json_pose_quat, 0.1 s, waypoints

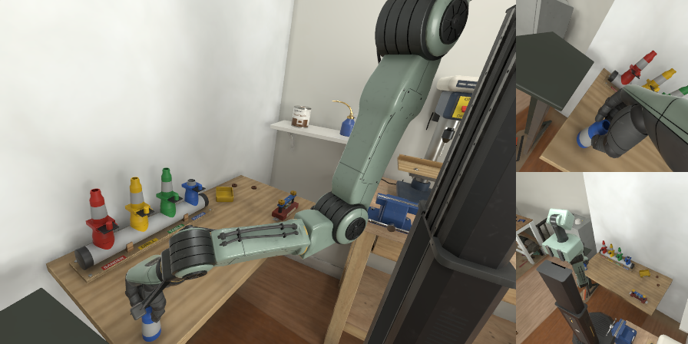R 463 312 83, 2 -2 -100, 98 -18 2, 24, tips 19 33 149, 31 77 149, 8 76 150, -13 52 67. Base. Camera 120 588 610, 35 -85 -38, -90 -41 10
{"arm": {"position": [0.463, 0.312, 0.083], "rotation": [0.013, 0.769, 0.639, -0.001], "gripper": 0.024, "thumb": [0.019, 0.033, 0.149], "index": [0.031, 0.077, 0.149], "middle": [0.008, 0.076, 0.150], "ring": [-0.013, 0.052, 0.067]}, "base": [0.000, 0.000, 0.000]}

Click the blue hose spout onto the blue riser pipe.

{"arm": {"position": [0.461, 0.309, 0.064], "rotation": [0.011, 0.769, 0.639, -0.010], "gripper": 0.009, "thumb": [0.021, 0.060, 0.141], "index": [0.029, 0.066, 0.146], "middle": [0.007, 0.063, 0.144], "ring": [-0.013, 0.052, 0.068]}}
